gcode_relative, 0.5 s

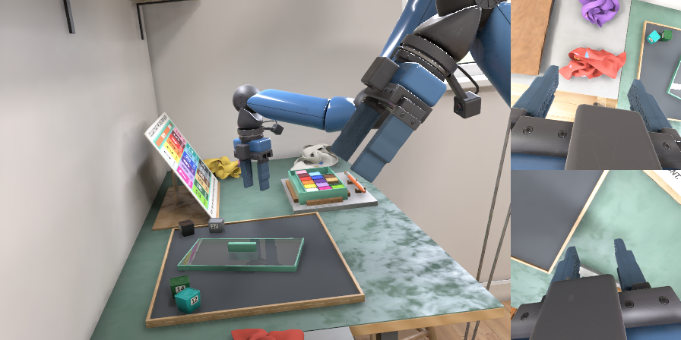R 453 -535 101, 0 0 -100, 51 -86 0, 48. L 495 131 313, 63 -13 -77, -20 -98 0, 94. Camera 750 650 457, -24 -94 -25, -96 27 -10

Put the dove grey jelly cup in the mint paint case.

T1 G91 G1 X77.1 Y27.6 Z-0.7 A-0.3 B-0.3 C20.3 S47.9
